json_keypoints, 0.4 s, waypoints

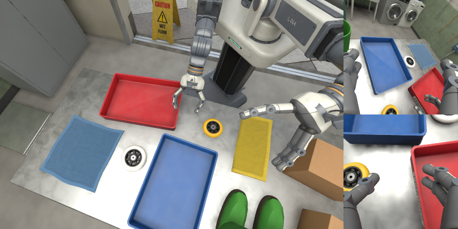R 511 240 109, 50 39 -77, 64 -77 2, 69, tips 0 -44 145, 12 43 147, -12 43 147. L 491 498 359, 91 -10 -41, 10 -89 44, 126, tips 0 75 145, 12 -74 147, -12 -74 147. Camera 708 461 738, -19 -34 -92, -83 56 -4
{"right": {"points": [450.8, 192.7, 202.2, 482.1, 274.1, 108.4, 538.9, 205.1, 110.1], "thumb": [0.0, -43.7, 145.2], "index": [11.5, 42.7, 146.7], "middle": [-11.5, 42.7, 146.9]}, "left": {"points": [381.8, 509.7, 407.6, 498.1, 432.7, 390.4, 483.4, 563.4, 326.8], "thumb": [0.0, 75.2, 145.4], "index": [11.5, -74.1, 146.5], "middle": [-11.5, -74.1, 146.5]}}

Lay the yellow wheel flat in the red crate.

{"right": {"points": [443.3, 201.0, 200.8, 463.1, 293.9, 106.6, 540.5, 204.6, 108.9], "thumb": [0.0, -60.8, 145.2], "index": [11.5, 59.8, 146.7], "middle": [-11.5, 59.8, 146.9]}, "left": {"points": [381.8, 509.4, 407.6, 498.1, 432.4, 390.4, 483.5, 563.2, 326.9]}}
